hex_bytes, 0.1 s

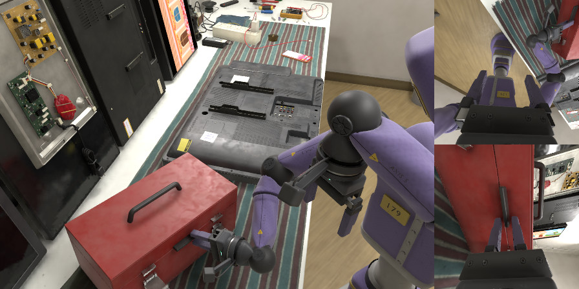R -43 755 575, -85 21 48, -15 -98 16, 18. L 174 434 384, 0 100 0, -49 0 87, 68. Camera 890, 1 62 78, 100 -1 0

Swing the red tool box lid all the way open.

80185C7ED82A7FA807BD5800800800800800800000
